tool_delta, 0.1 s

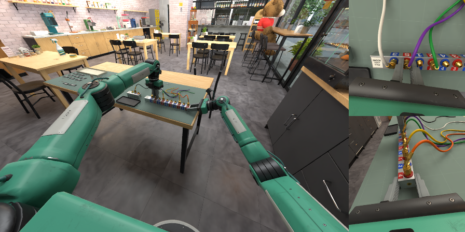R 99 449 624, -86 38 35, 38 0 93, 35. L -132 420 724, 0 100 0, 86 0 -50, 15. Camera 470, 0 64 77, 100 0 0

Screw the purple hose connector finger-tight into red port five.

R500500500500500500490 L500500499500500556493
